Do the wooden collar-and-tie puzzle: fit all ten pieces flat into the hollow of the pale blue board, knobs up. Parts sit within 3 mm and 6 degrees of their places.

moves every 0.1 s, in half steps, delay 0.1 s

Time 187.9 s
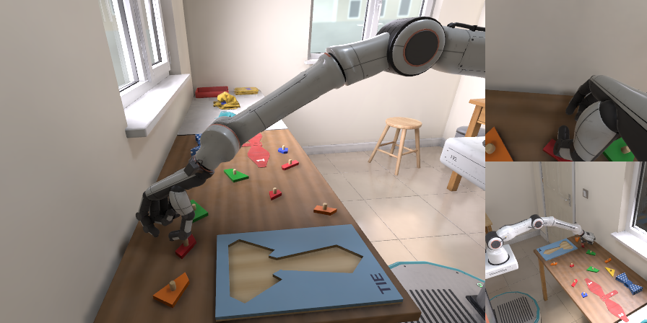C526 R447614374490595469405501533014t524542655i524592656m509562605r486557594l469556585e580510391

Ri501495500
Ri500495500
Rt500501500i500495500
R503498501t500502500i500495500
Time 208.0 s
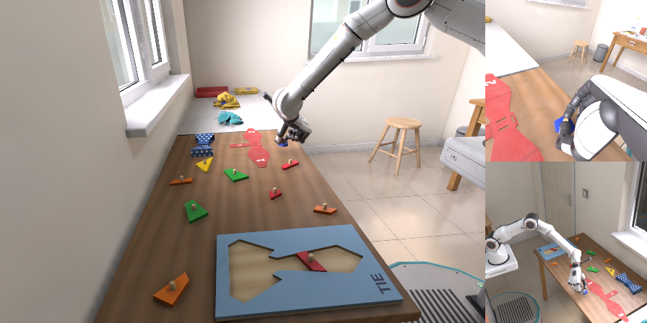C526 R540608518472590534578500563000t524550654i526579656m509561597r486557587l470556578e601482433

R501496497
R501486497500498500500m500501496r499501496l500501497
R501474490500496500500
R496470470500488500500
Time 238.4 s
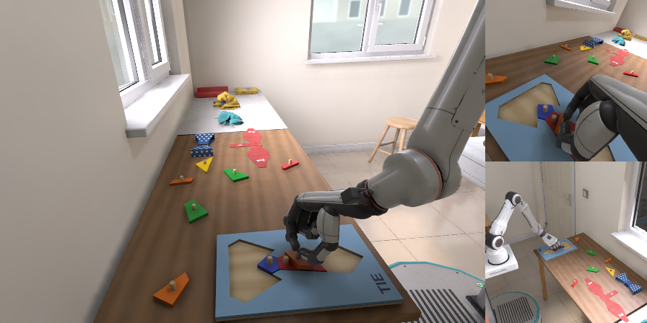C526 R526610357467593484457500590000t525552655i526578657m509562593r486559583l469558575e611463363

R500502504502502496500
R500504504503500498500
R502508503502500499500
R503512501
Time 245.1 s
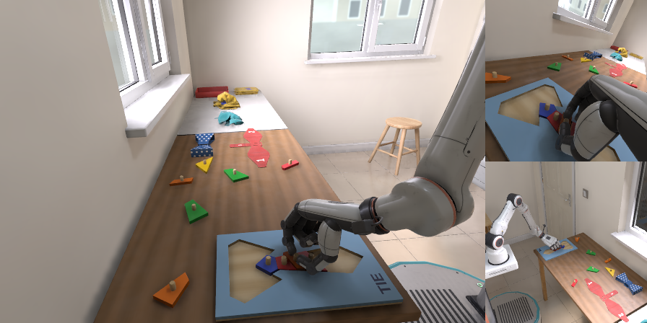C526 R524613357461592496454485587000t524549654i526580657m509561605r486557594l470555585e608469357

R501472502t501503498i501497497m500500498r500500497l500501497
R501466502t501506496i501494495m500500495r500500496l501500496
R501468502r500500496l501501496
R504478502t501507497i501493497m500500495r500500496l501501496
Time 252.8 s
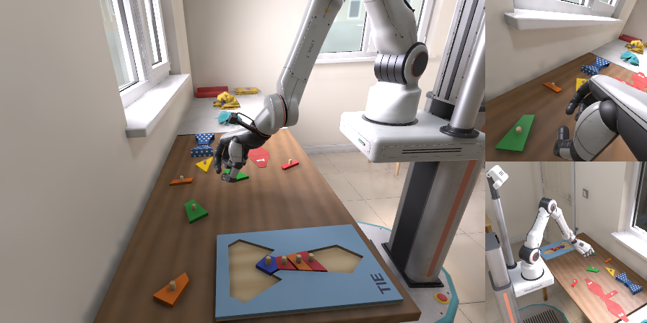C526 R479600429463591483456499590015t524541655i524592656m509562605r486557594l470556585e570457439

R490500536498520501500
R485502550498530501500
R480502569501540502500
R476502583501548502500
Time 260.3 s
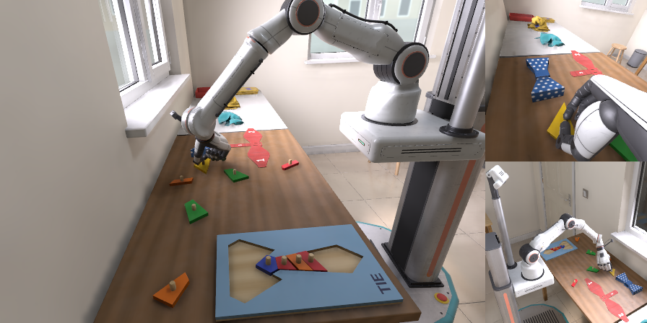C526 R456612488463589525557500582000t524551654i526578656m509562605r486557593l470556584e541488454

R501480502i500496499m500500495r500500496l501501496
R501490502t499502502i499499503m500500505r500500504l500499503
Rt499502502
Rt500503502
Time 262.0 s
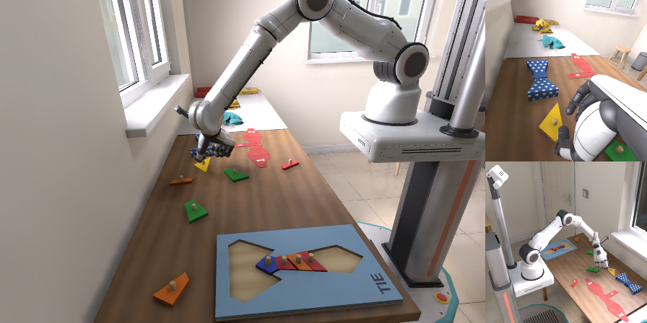C526 R460608482462589523552500585014t524541655i524592657m509562605r486557594l470556585e545481451

hold
R496504509
R488512516
R481524523
R479530524498500501500t500505500i500497500
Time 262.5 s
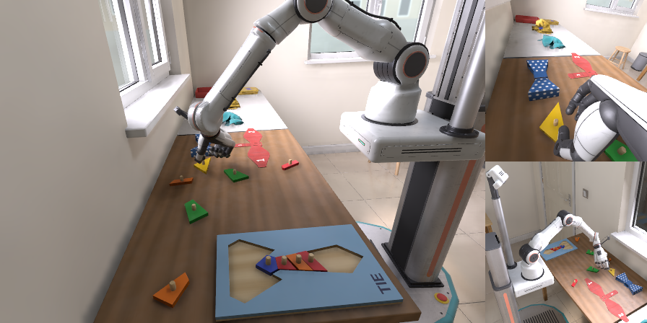C526 R459609484462590523552500585014t524541655i524592657m509562605r486557594l470556585e544483452

R485528518t501507500i501495500
R490520510t500506500
R496510505i501494500
Ri501494500
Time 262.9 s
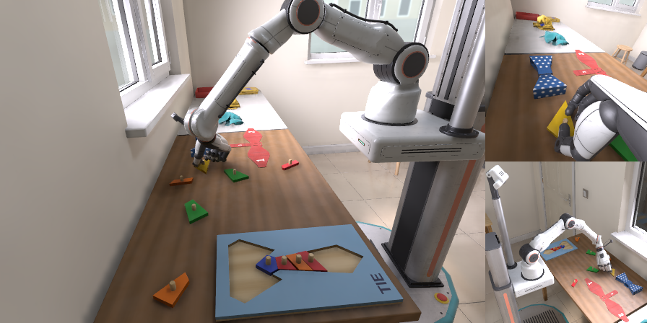C526 R455616488462590523552500585007t525547655i525588657m509561605r486557594l470556585e541489454

Rt500501500i500494500
Rt500502500i500494500
Rt500503500i500494500
Rt500504500i501494500
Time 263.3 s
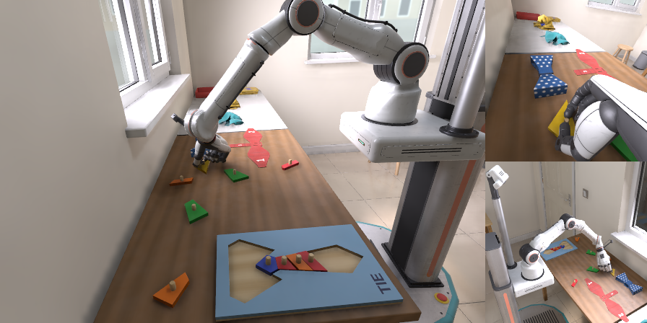C526 R455616488462590523552500585002t524549655i526582657m509561605r486557594l470556585e540490454

R502492499t500499500i500498499
R502482499t501502498i501497497m500501500r500500499l500500499
R501470502t501504497i501495496m500500496r500500496l500500496
R501464502t501507497i501494497m500500495l501500496
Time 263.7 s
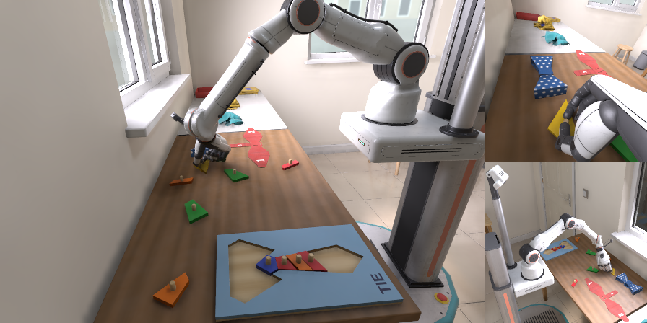C526 R455614487462590523552500585000t524549655i526579657m509561605r486557594l470556585e541488454

R501468502i501494498m500500495r500500496l501501496
R503480501t500504499m500500495r499500496l501501496
R501490502t499501502i499500502m500500506r499500504l500499504
Rt499502502m500500507
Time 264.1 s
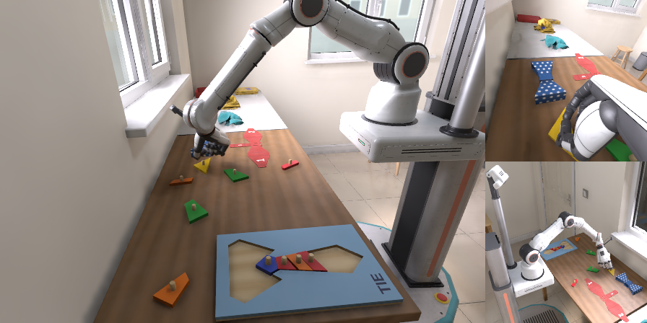C526 R455608488462590523552500585000t525555652i527573654m509562599r486557589l470557579e543484454

Rt499503502
R503498501t500504500
Rt501502499i501497499m500501500
Rt501502498i501496498m500501499r500501498l501501499
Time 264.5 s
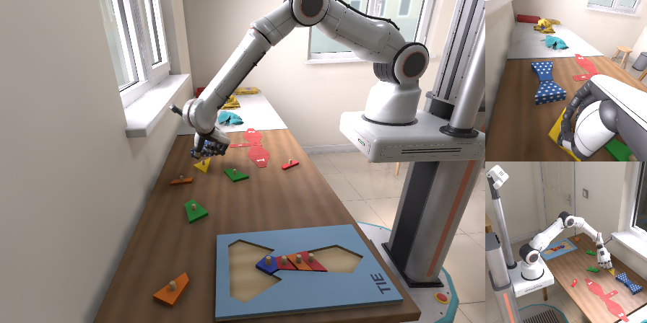C526 R455608488462590523552500585000t524557655i526576657m509561605r486557594l470555584e543484454

R506498494t500498499i500501499r500500499
R512498489t500490500i498510500m500500501
R520496479t500485501i498515500r500500501l500500501
R524496474i498515500
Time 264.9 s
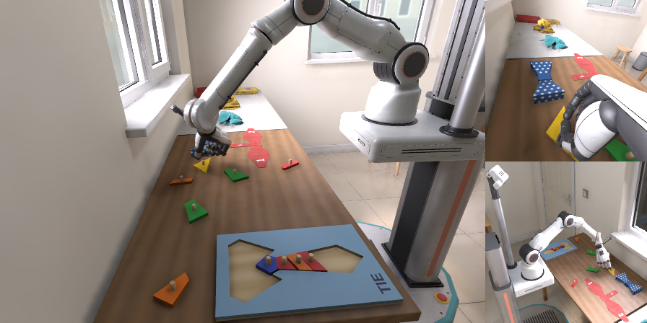C526 R457608486462590523552500585000t524552654i526580656m509562605r486557593l470556584e543484454

R521496476
R516498484t500497500
hold
R504498500
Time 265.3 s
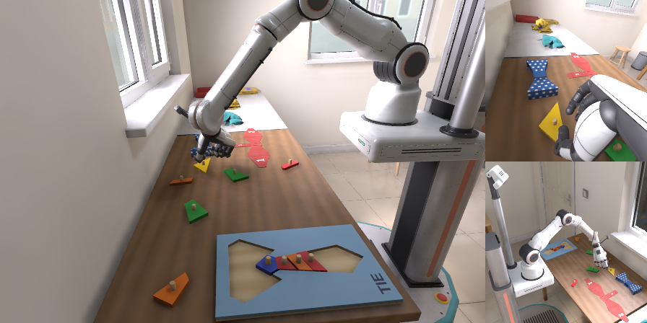C526 R461608481462590523552500585014t524541655i525592656m509562605r486557594l470556585e545481451

hold
hold
R496504509
R488512516
R481524523
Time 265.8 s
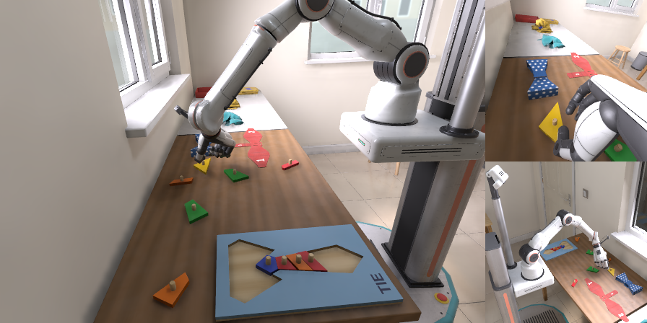C526 R460608482462590523552500585015t524541655i525592656m509562605r486557594l470556585e545481451

R477532525t500506499i500498500
R483530519t500508500i500495501
R492522509501500502500
R498510504t500502500i501495500
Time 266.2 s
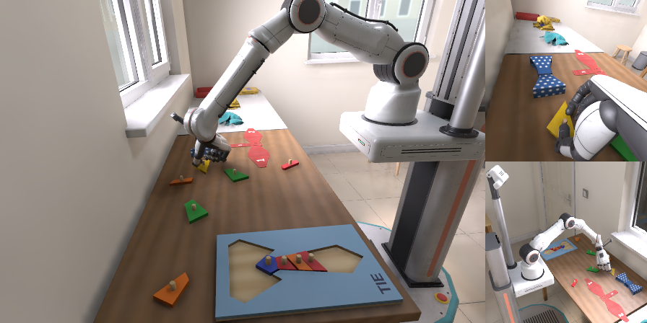C526 R456615486463590523552500585008t524547655i525589657m509562605r486557594l470556585e541488453

Rt500501500i501494500
Ri501494500
Rt500502500i501494500
Rt500503500i501494500
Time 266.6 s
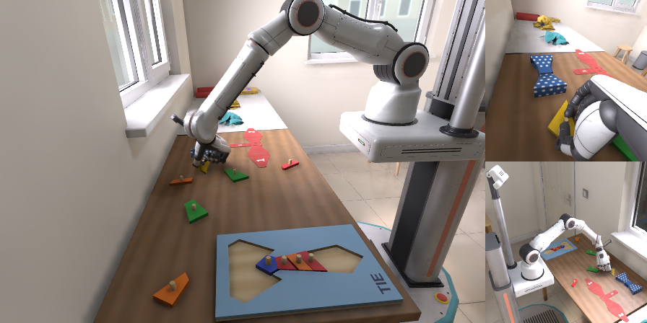C526 R455616487462590523552500585002t525549655i526583657m509562605r486557594l470556585e540490453

R501496502t500504500i501494500
R501490502t500499500i500499499
R503484501t500502498i500498497m500500499r500500499l501500499
R503472501t501505497i501495496m500500496r500500496l501500496
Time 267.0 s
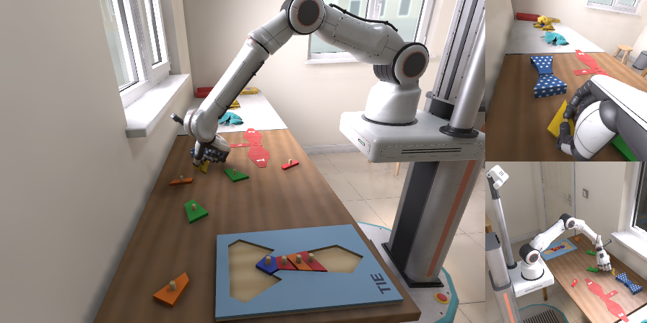C526 R455615487462590523552500585000t524549655i526579657m509562605r486557594l470556585e541489453

R503464501t501507497i501493497m500499495
R501468502m500500495r500500496l501501496
R501480502t499502502i499499503m500500504r500500503l500499503
R501488502t499502502i499500503r500500504l500499504
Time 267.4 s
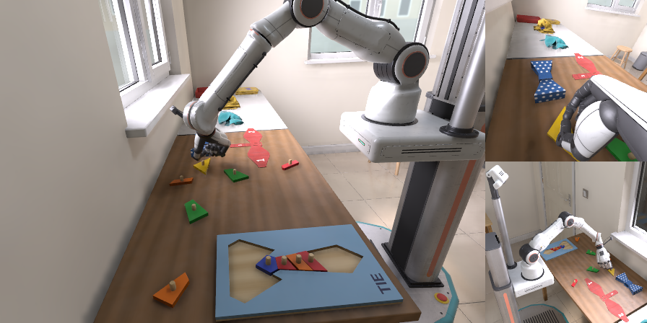C526 R455609487462590523552500585000t525555653i527573654m509561600r486557589l470556580e543485454

hold
Rt500505500
Rt501502499i501496498m499501500
Rt501505497i501494496m500500496r500501496l501501497
R503498498t501502497i501496497m500500497r500500497l501500497
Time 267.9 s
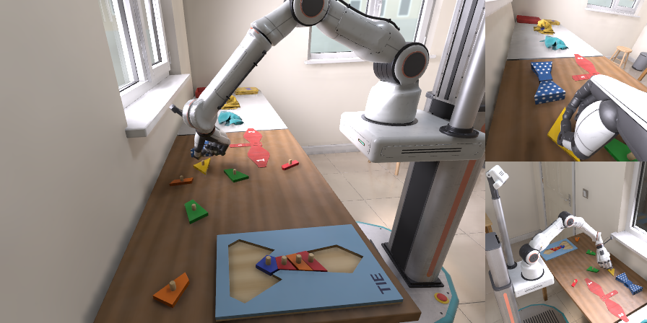C526 R455608487462590523552500585000t524557655i527574657m509561605r486557594l470555584e543484454

R508498493t500495500i499505499m500500499r500500499l500500499
R515498487t500487500i498515500m500500503r500500502l500500502
R522496478t500485502i498518501r500500503
R523496475t500489501i498513501
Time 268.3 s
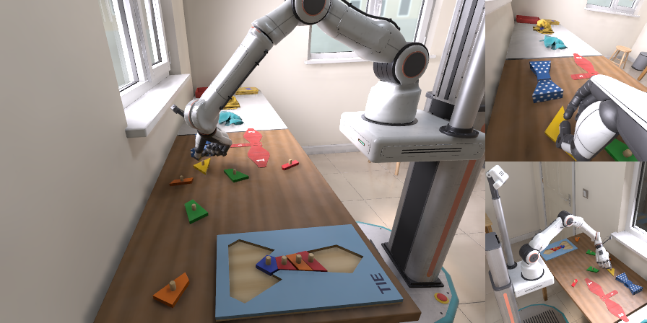C526 R457608485462590523552500585002t525549654i526583656m509561604r486557592l470556583e544483453

R517496481t500495500
R511500491
R505500497
hold
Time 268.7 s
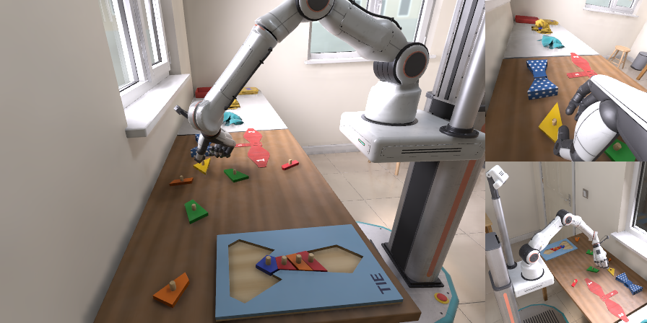C526 R460608481462589523552500585014t524541655i524592657m509561605r486557594l470556584e545481451

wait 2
R495504507
R488512516
R483524523
R480532525t500506500i501497500
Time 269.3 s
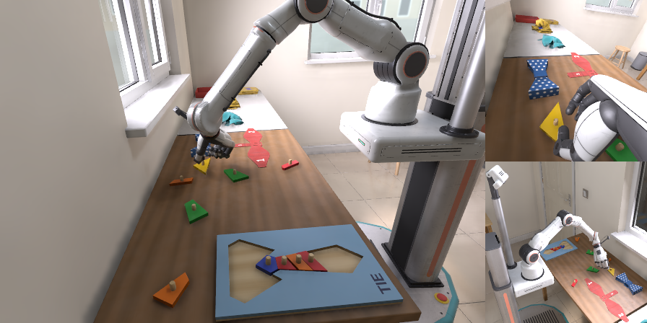C526 R459609482462590523552500585014t525541655i524592657m509561605r486557594l470556584e544483451

R483530519t500509500i501495500
R489520509t500507500i501495500
R496508505t500503500i500495500
R501502502i500495500
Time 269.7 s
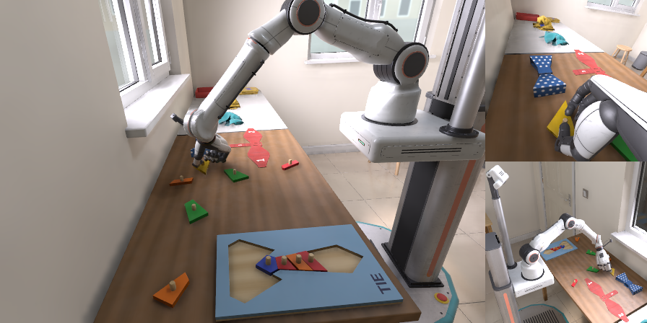C526 R455616486462590523552500585005t525549655i525588657m509561605r486557594l470556584e541490453

Ri501495500
Rt500502500i501494500
Rt500503500i501494500
R501496502t500504500i500494500
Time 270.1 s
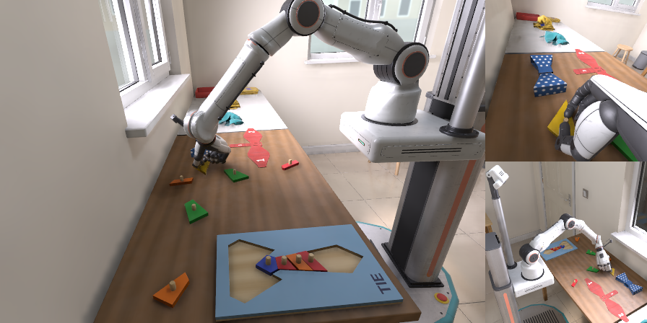C526 R455616486462590523552500585001t525549655i526582657m509561605r486557594l470556584e540490453

R501490502t500500499i500499499
R501484502t500503498i500497497m500500498r500500498l500500499
R503472501t501505497i501495496m500499495r500500496l501500496
R503464501t501507498i501493497r500500496l501501496
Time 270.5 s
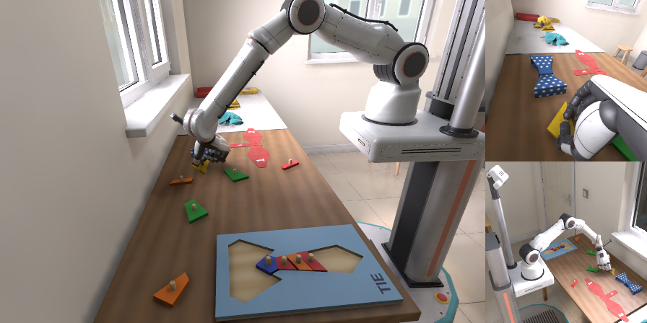C526 R455614486462589523552500585000t525551654i526579656m509561605r486557593l470556584e541489453

R500466500m500500495r500500496l501501496
R501480502m500500495r500500496l501501497
R501490502r500500496l501501497
Rt500507497m500500496r500501496l500501497
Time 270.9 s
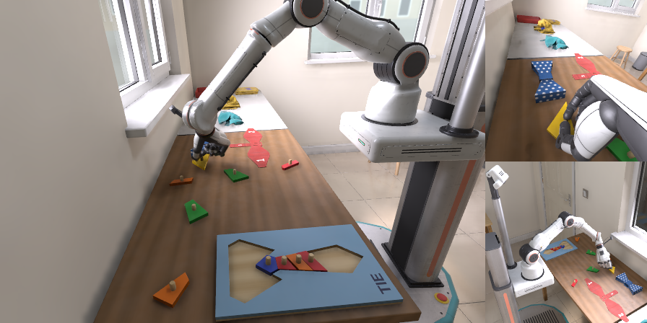C526 R455608486462590523552500585000t525551655i526578657m510561598r486557588l470557579e543485454

Rm500500496r500501496l500501497
hold
Rt501505498i501496498m500500496r499501496l500501497
Rt501503498i500497498m500501497
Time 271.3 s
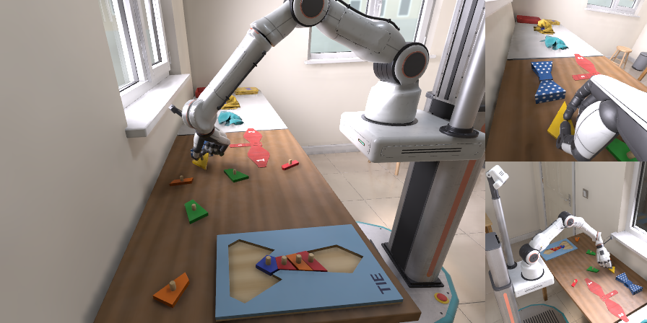C526 R455608486462590523552500585000t524551655i526578657m510561594r486558584l470558576e543485454

Rm499502499r499502499l500500499
Rm499502501l501499501
Rm500501502r500501501
R503496501
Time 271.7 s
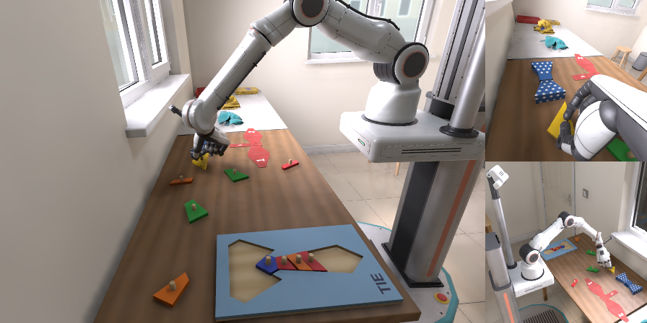C526 R455608486462590523552500585000t524551655i526578657m509563591r486559582l469558574e543485454

R503486498500498500500
R503476494500494500500
R508474477500482500500
R515480459500470500500
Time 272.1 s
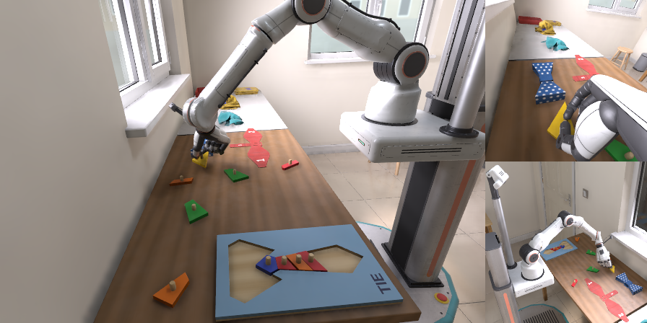C526 R455606485462590522550500586000t524551655i526578657m509563592r486559582l470558575e544482453

R521488440500456500500m500500501r500500501l500500501
R523494427500446500500t501504498i501496498r500501500
R527496422500442500500t501505498m500500499r500501499l500501499
R526496421498440501500t501506498i501495498m500501497r500501497l500501498
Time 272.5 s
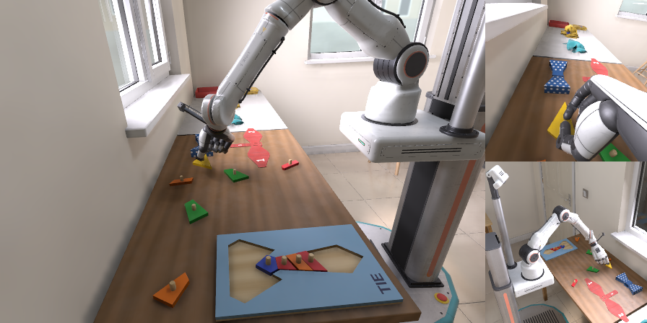C526 R458603472457590510521500598000t524551655i526578657m510563593r486559583l469558575e552472450

R526498421498440501500t501506497i501494497r499501497
R525498419498440501500t501507497m500501498
R523498420498442501500l500500499
R523498420497440499500m500500499r500501499
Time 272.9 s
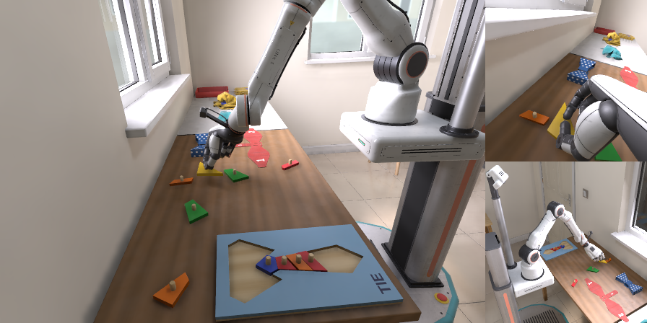C526 R464603453457590490476499597000t524551655i526578657m510564590r485560580l469559573e560463447

R524498422497442499500
R523496427498444501500
R519496429498446501500
R518496432497448502500
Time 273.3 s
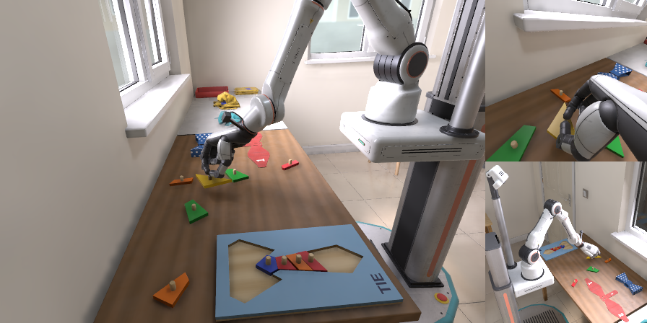C526 R469603437465590474441500581000t524551655i526578657m510564589r486561580l468559572e565458447

R518496434496450500500
R515496438496452500500
R513494439497454499500
R514496441497456499500
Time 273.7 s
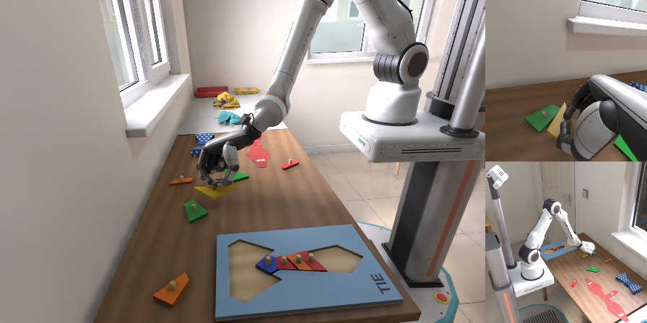C526 R474603419479590462412500548000t524551655i526578657m510564589r486561580l468559572e566457448

R511494443497458502500
R512496445497458502500
R512496445496460500500
R512496445496460500500
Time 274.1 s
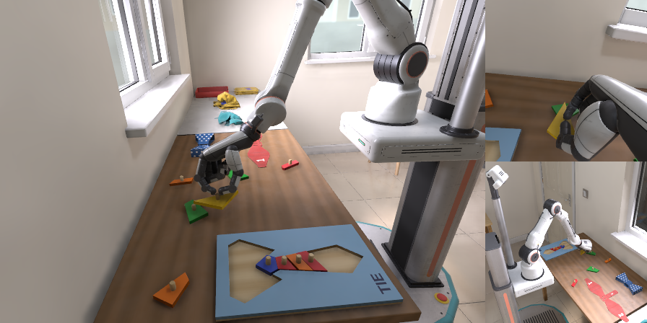C526 R478603406492590457402500518000t524551655i526578657m510564589r486561580l468559572e565458448

R511494443496458500500
R512494440496458500500
R513496439497458499500
R513496435497454499500
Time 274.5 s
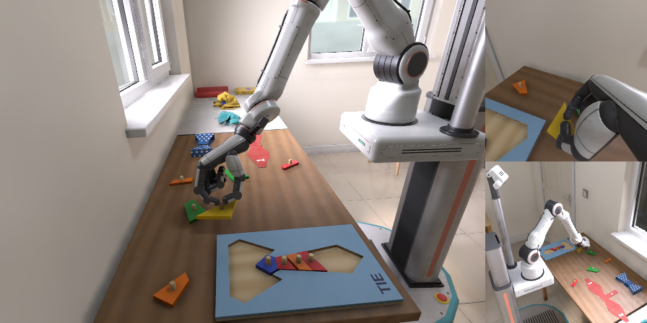C526 R482603393506590456401500487000t524551655i526578657m510564589r486561580l468559572e563460448

R514494428496450500500
R518496423496446500500
R519496417497442499500
R520496415497440499500
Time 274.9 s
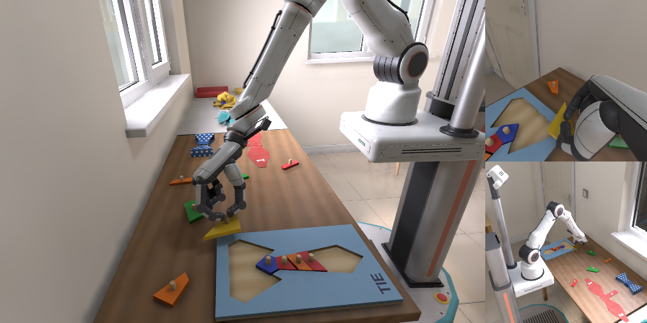C526 R487603378522590461412500452000t524551655i526578657m510564589r486561580l468559572e559465444

R520496415497440499500
R521496416497442499500
R517508430497452499500
R514522448497466499500
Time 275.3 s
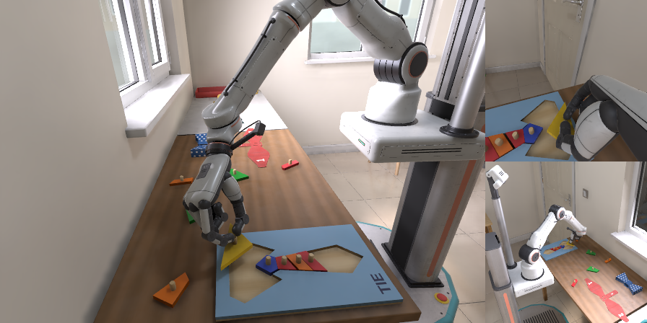C526 R492603360537590475442501418000t524552655i526578657m510564589r486561580l468559572e553476437

R508530470497480499500
R503528489
R500516500496500500500
Rt501506498
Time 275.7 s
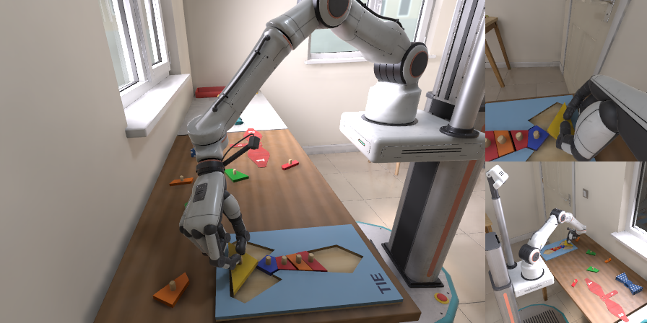C526 R494609353541589482458502409000t524552655i526578657m510564589r486561580l468559572e549487432

Rt501503498i501496498
Ri501497498m500500501r500500501l501500501
Rm500499503r500499502l501499502
R499496503500504500500t500503499r500499503
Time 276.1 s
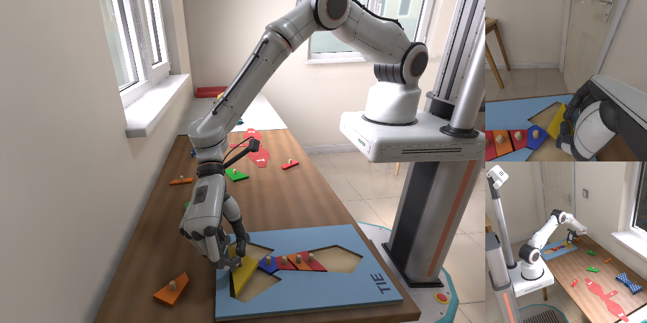C526 R494610353541589481457500410000t525551654i526578657m510564589r486561580l468559572e548487432

R499496505500508500500m500499503l501499502
R497496506501510502500
R496498505501510502500
hold
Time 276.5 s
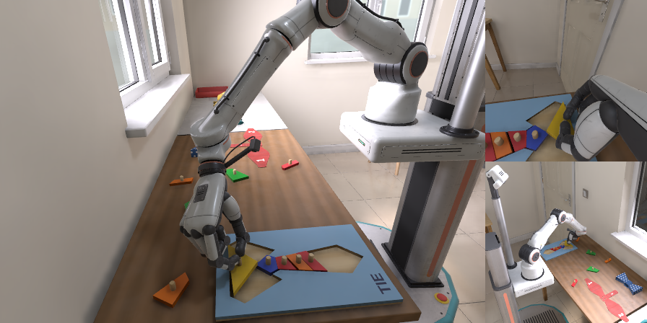C526 R493610353540589479453500412000t525551655i527578657m510563593r486560583l469558575e549486432

hold
R501496502
hold
hold
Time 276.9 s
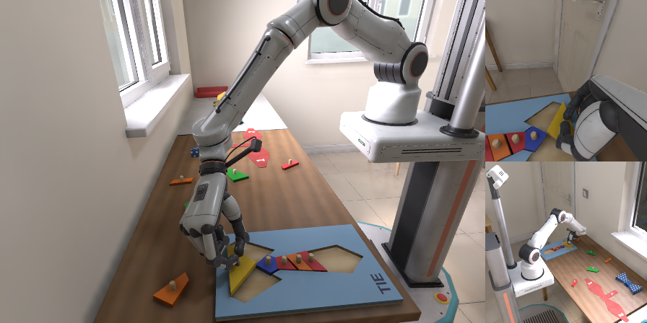C526 R493610354539590479451501413000t525551655i527578656m510563593r486560583l469558575e549485432

hold
R502494503499502498500
R501492506499504498500
R501492506501504497500
R503496505501504497500
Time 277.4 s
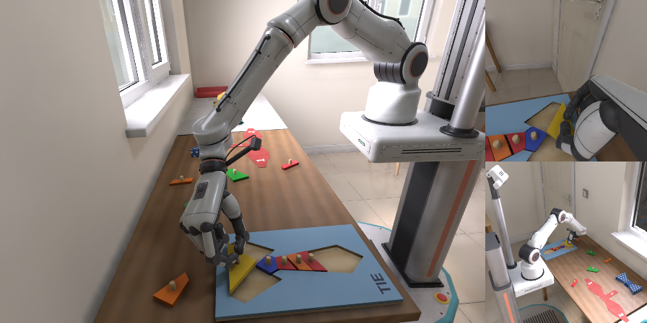C526 R493609354539589478449501414000t525551655i527578656m510563593r486560583l469558575e549484433

R503502505
R502508503
R501510502
R501510502
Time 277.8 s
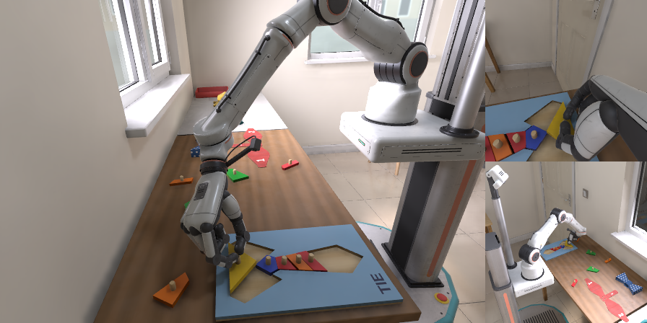C526 R493610355540589477448502415000t525551655i527578657m510563593r486560583l469558575e549485433

R501506502
R500504500i500497499r500499501
Rt500502499r500499500
hold
